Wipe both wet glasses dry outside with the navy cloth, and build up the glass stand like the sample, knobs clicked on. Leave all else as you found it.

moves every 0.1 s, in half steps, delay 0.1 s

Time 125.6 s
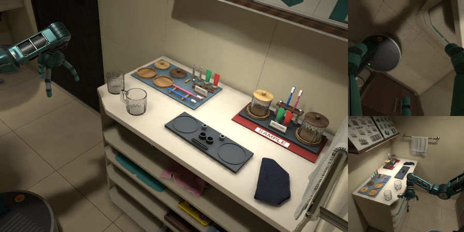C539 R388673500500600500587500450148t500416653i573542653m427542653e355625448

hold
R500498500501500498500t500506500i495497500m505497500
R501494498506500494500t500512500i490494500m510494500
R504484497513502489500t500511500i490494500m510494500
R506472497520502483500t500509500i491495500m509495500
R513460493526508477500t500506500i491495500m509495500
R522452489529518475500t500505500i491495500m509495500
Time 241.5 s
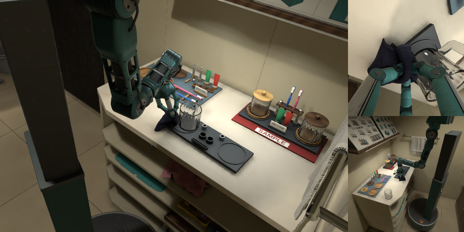C539 R510688479539592492590460481004t500492653i510506651m490506652e472636422

R503500467497446486500
R505500468500444488500
R510502468502444489500
R513500471501444491500
R515500472501444491500
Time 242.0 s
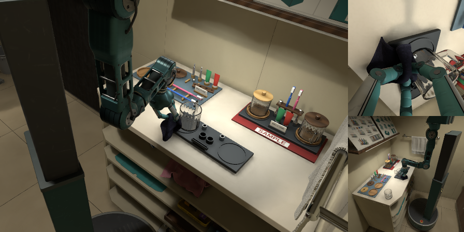C539 R512688471546587514584451525004t500492653i510506651m490506652e466637411

R518500474502444492500
R520502475501444494500
R523500477502446497500
R526500480501446498500
R525500485500448500500
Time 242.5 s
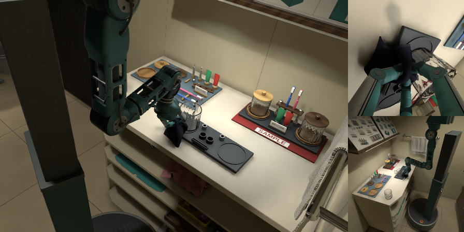C539 R517688466539585535563447557004t500492654i510506651m490506652e462636407

R525500489498452499500
R521500492498462499500
R516500496498472499500
R502500501500492500500
R489500507500512500500
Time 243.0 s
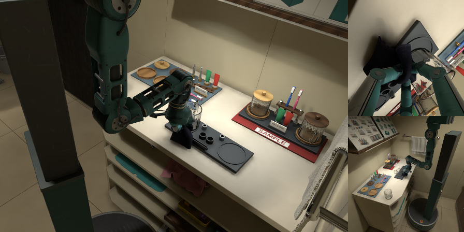C539 R521688464525585546541448575004t500492654i510506651m490506652e463636409

R477504512501524498500
R472506516501526498500
R468506523501526498500
R468506530500528500500
R472506532499536502500
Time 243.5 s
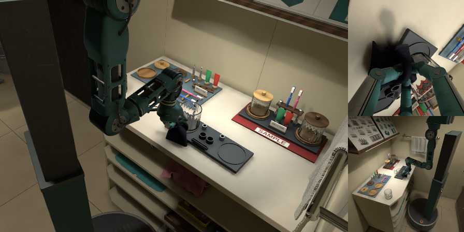C539 R514690468536585539556447563004t500492654i510506651m490506652e462636406

R479504532501546503500
R484502530500552504500
R488500532500556504500
R490500532497556505500
R495500532498556508500
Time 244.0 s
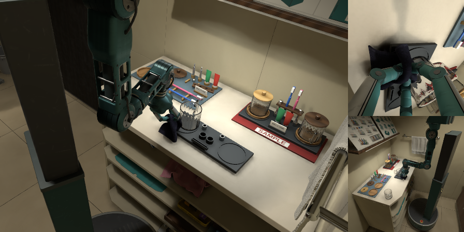C539 R510690476547586518580450532004t500492654i510506651m490506652e467637413

R499498532498556511500
R504498533500556512500
R506500532500556512500
R508500530500556512500
R511500528502554513500
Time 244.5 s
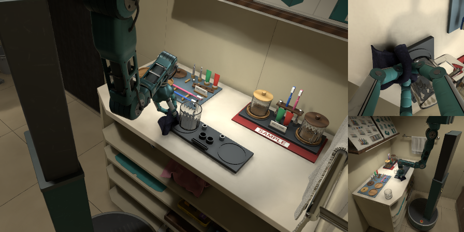C539 R511690484542591494590458489004t500492654i510506651m490506652e474635426

R513498529503552514500
R509498528504546512500
R500498528505538510500
R481500528504522505500
R464494532
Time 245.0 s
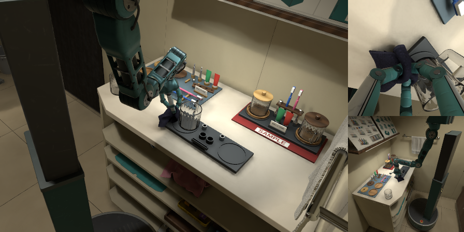C539 R511690491529594484583467456004t500492654i510506651m490506652e478633434

R453476535504502500500
R453458539510506503500
R453444544518514509500
R452440546525520513500
R447448550527524514500
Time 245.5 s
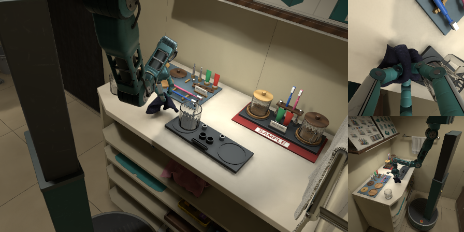C539 R499679502523597493580477445004t500492654i510506651m490506652e476633436

R443460557525524517500
R439474566522524518500
R441484572521522520500
R443494571516520519500
R451502566512520519500
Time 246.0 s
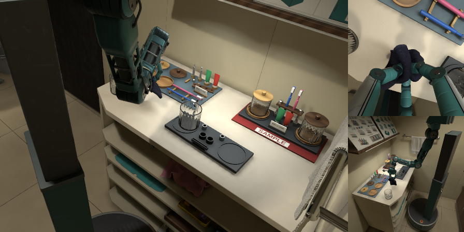C539 R483673520508599508569500427004t500492654i510506651m490506652e474632440

R461508561510516518500
R471512552508512514500
R484514539505508510500
R493518526503506507500
R501516514
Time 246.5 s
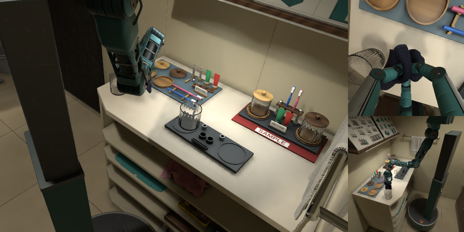C539 R476676532498599513560512421004t500492654i510506651m490506651e474629447

R503512507
hold
hold
hold
hold
